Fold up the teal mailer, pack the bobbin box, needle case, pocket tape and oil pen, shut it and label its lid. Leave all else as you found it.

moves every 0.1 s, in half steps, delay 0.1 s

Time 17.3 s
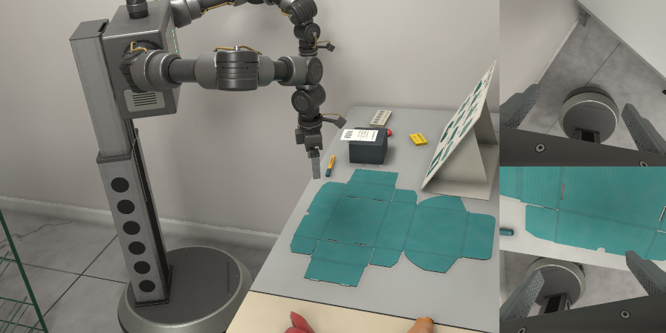C530 R518724631500600500503500400110e474631596 L529724775500600500503500400110e489635816

hold
R500496500 L500496500
R500486500e500488500 L500486500e500486500
R500472500e500472500 L500472500e500472500
R500458500e500458500 L500458500e500458500
R498448499e498452499 L498448499e500452500
R498444499e498450499 L498444499e499448502
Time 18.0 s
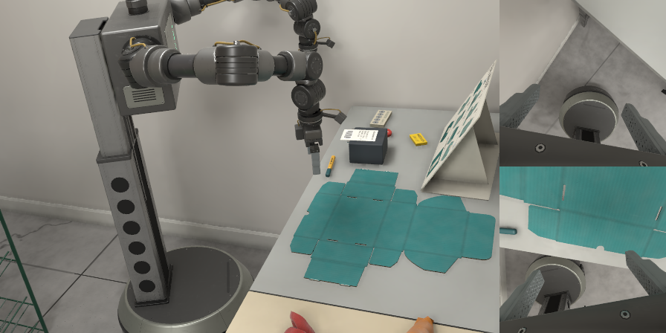C530 R518720631500600500503500400110e474626596 L529720775500600500503500400110e489630816

R500446500e498450499 L500446500e499450502
R500450500e500452500 L500452500e500452500
R500452500e500452500 L500454500e500452500
R499454502e500452500 L500454500e500454500
R499454502e500454500 L500452500e500454500
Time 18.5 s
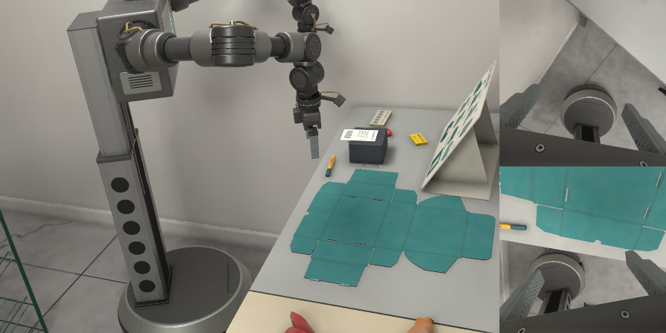C530 R518707631500600500503500400110e474614596 L529707775500600500503500400110e489618816

R499454502e500454500 L500452500e500454500
R500454500e500454500 L500454500e500454500
R500456500e500456500 L499456502e500456500
R500458500e500458500 L499460502e500458500
R500460500e500458500 L500458500e500458500
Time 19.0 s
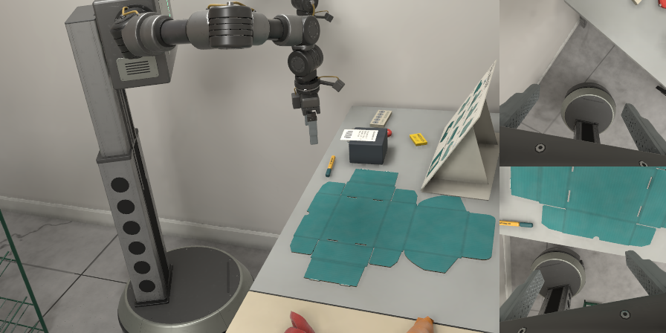C530 R518696631500600500503500400110e474603596 L529696775500600500503500400110e489607816

R500458500e500458500 L498458499e500458500
R500458500e500458500 L498458499e500458500
R498464499e500462500 L500464500e500462500
R498476499e502470501 L500476500e503470499
L500490500
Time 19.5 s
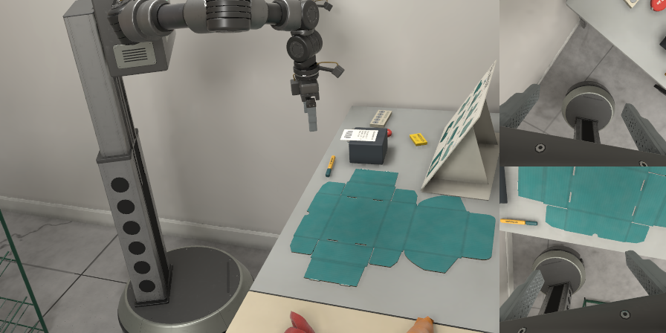C530 R518686631500600500503500400110e474593596 L529686775500600500503500400110e489597816

hold
hold
hold
hold
hold
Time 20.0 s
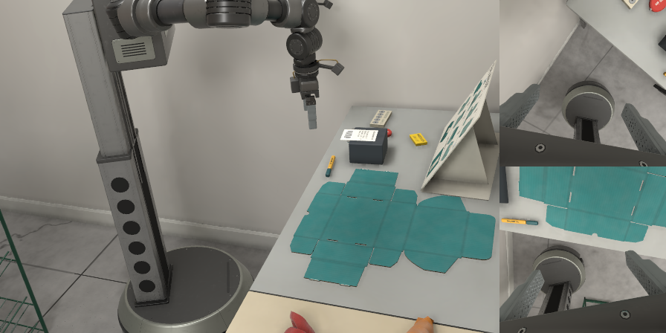C530 R518685631500600500503500400110e474591596 L529685775500600500503500400110e489595816

B500500497
B500500490
B500500480
B500500470
R498500495 L500498496 B500500460
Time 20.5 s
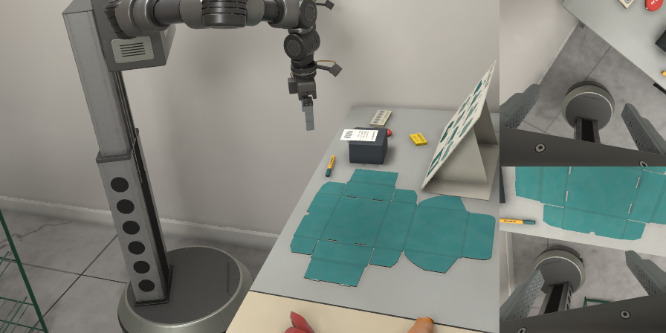C530 R515685628500600500500500400110e471591594 L531685771500600500500500400110e492595813

B500500451
L500498496 B500500444
B500500438
R498498499 B500500432
L498500499 B500500427
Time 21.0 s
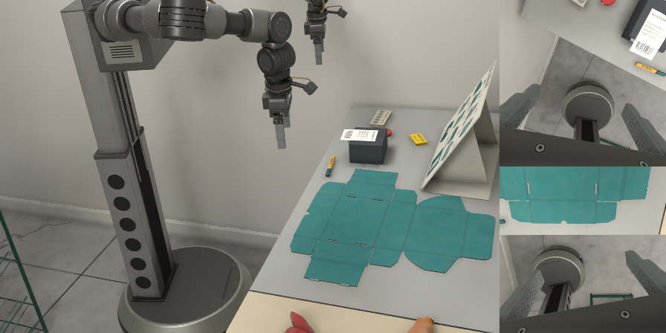C530 R496685605500600500482500402110e446591580 L537685743500600500482500402110e507595791

B500500421
R496500499 L497498497 B500500419
B501500417
B501500417
B500500416
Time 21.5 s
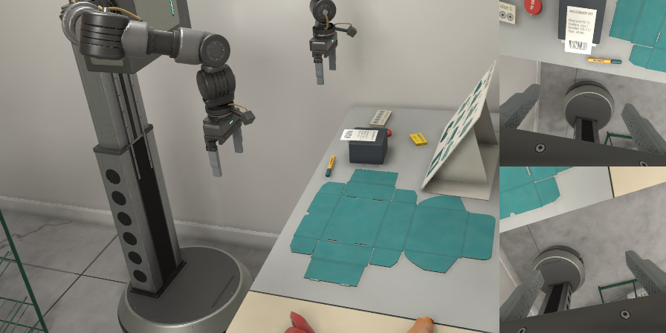C530 R458685578500600500455500411110e403591568 L537685698500600500455500411110e521595753

B500500418
R499498502 B500500420
B500500425
B500500428
B500500435
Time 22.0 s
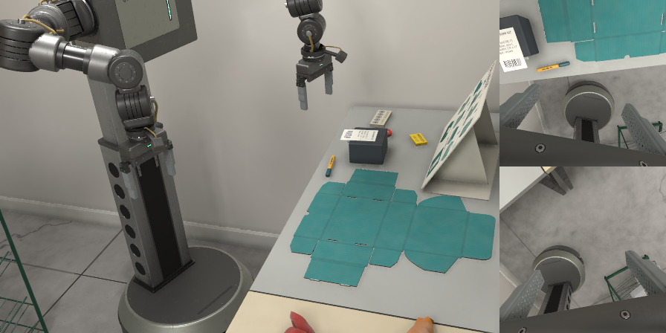C530 R412685562500600500431500428110e357591569 L523685654500600500431500428110e525595711

L501500503 B500500442
R504498501 L503500503 B500500449
B500500457
B500500465
L501500503 B500500476
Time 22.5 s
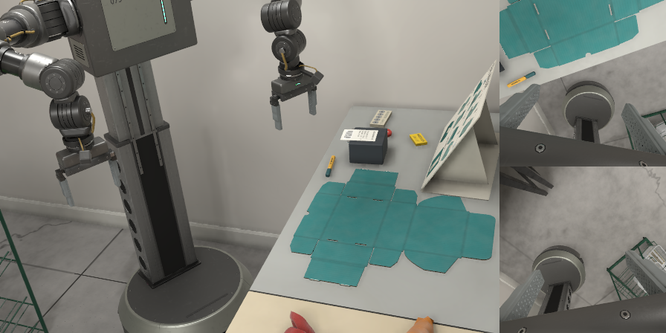C530 R379685559500600500417500444110e326591577 L506685627500600500417500444110e520595683

R504500501 L503500503 B500500485
B501500494
R506498502 B506500498
B515500498
B525500496
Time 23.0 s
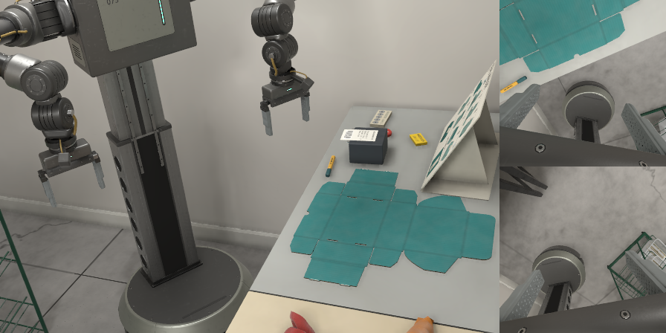C530 R372685560500600500414500448110e320591580 L502685621500600500415500448110e518595675

L503504493 B535500494
B544500492
B551500490
B556499489
B560499488
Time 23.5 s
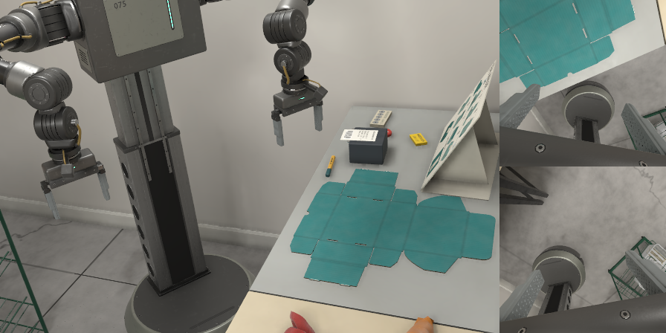C530 R378685543500600500413500450110e327591565 L510685601500600500413500450110e527595656

B564499488
B565499489
B564499489
B562499489
B557500490
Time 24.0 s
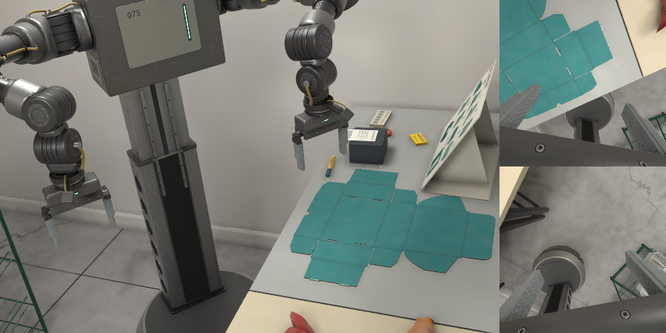C530 R387685515500600500411500454110e336591539 L521685567500600500411500454110e541595621

B552500491
B546500491
B537500491
B527500494
B518500497
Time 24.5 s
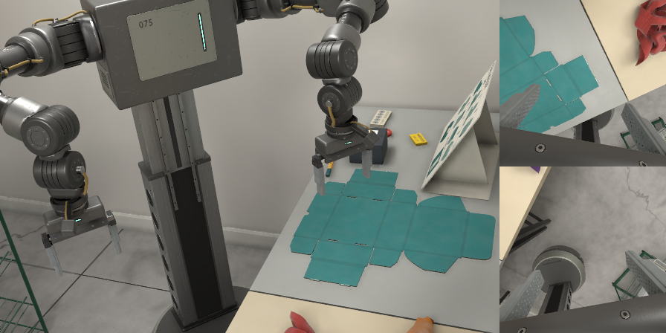C530 R394685492500600500410500457110e343591518 L529685539500600500410500457110e551595593

hold
B502500505
B499500516
B499500529
R505500498 L506502502 B499500542
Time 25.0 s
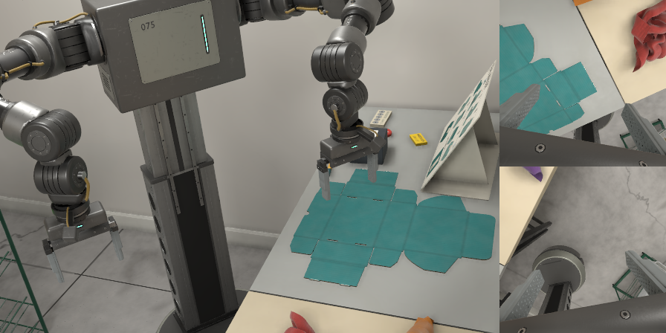C530 R396685488500600500410500456110e347591513 L532685537500600500410500456110e553595590

B499500551
R506500500 B499500561
R505498504 L503500503 B498500568
B498500574
B498500578
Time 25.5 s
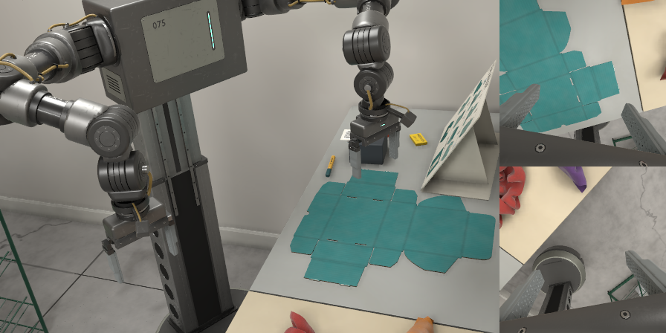C530 R429685486500600500420500439110e374591501 L552685561500600500420500439110e562595617

B498500579
L502500501 B498500579
B498500577
B498500573
B498500567
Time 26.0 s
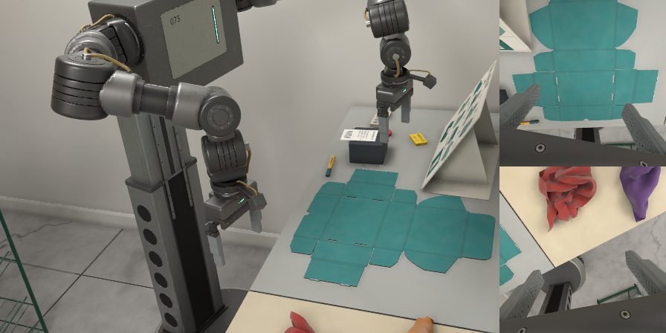C530 R474685495500600500441500419110e418591494 L571685602500600500441500419110e564595659

B499500559
B499500550
L500500496 B499500539
R497502497 L498500495 B499500529
B500500516
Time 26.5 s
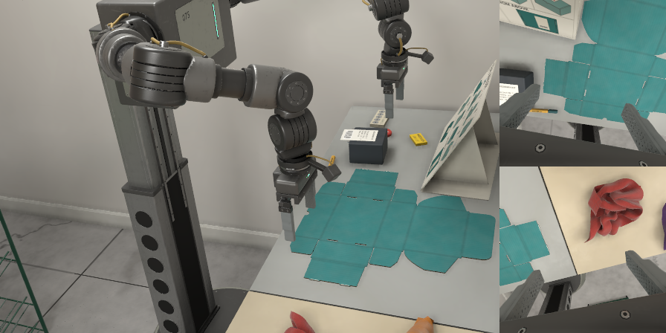C530 R504685510500600500459500409110e449591497 L576685634500600500459500409110e558595688

R495500496 L498498495
hold
hold
hold
L499500502
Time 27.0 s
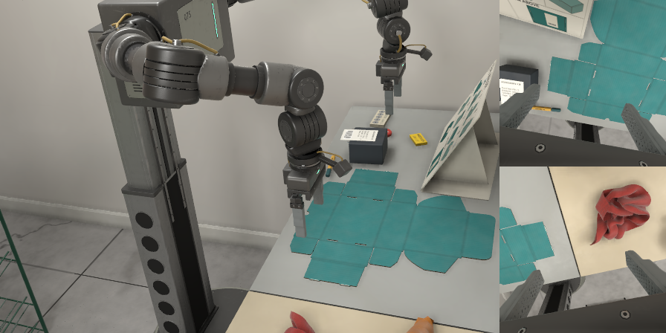C530 R507685511500600500461500408110e453591497 L576685637500600500462500408110e557595692

hold
hold
hold
hold
R498516529503488499460 L492516488496510500460
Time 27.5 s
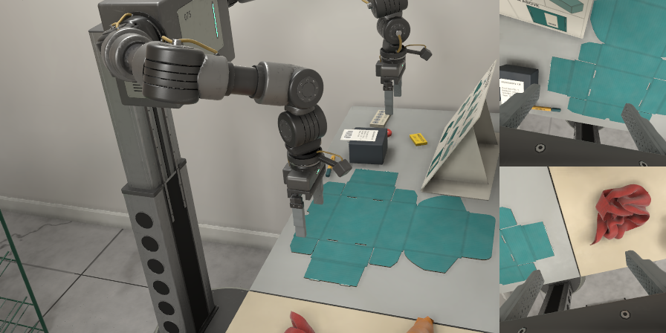C530 R507685511500600500461500408110e453591497 L576685638500600500462500408110e557595691

R496532561503476499460 L485534477493522502460
R495550599503464497460 L476552467489534502460
R498558619503458497460 L471562459487540501460
R494564628505456498460e555536525 L466566453485542501460
R494564628506456496460e562540534 L464568448483544500471
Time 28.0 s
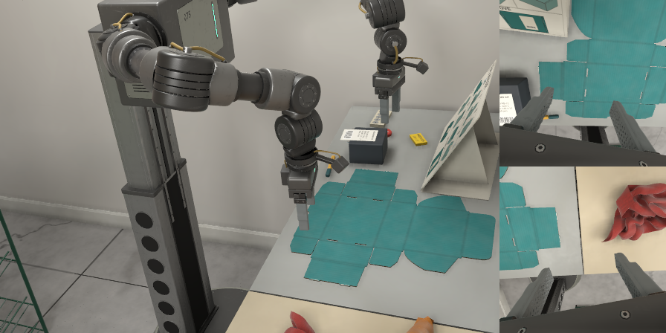C530 R506693527501600502481502402076e458596499 L572693632498600494445494417069e557601690

R494562628506456496460e566544540 L464566448484542498500
R493560632506456496460e572550547 L463566450484542498500
R493560632506458496467 L466564449484542496500
R493560630505460493500 L465566450484540496500
R493562630505458493500e571558572 L465568450483540494500
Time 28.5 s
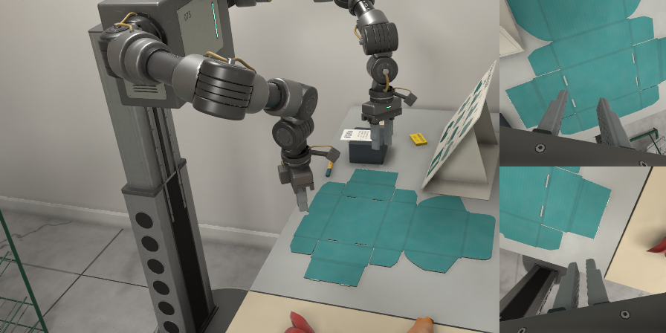C530 R505708558502600507517506402004e474607510 L564709619495598482419486443040e556613685

R493562630505458493500e571556583 L465566450483540494500
R493562630505456493500e565564589 L467566451481542493500
R493562630503456493500e557570592 L466566453482542491500
R494564628504452491500e550570600 L468566456480544490500
R495568626504450491500e543566602 L470566456479544488500
